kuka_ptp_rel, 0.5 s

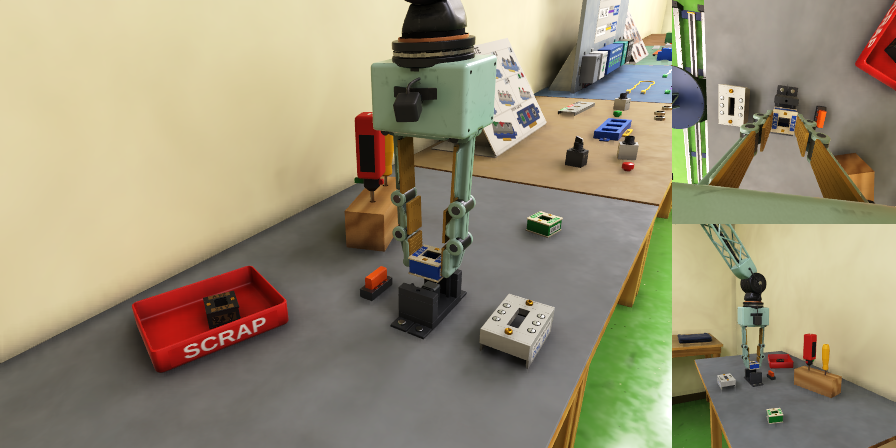R joints -12 48 94 0 39 -78, 847 169 93, -1 -1 -100, 100 1 -1, 42. Torso joints 161. Base. Camera 576 678 393, 59 -70 -41, -78 -63 -6

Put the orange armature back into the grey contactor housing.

PTP_REL {A1 0.01, A2 0.51, A3 -0.10, A4 -0.06, A5 -0.40, A6 -0.56}
GRIP(31.2)
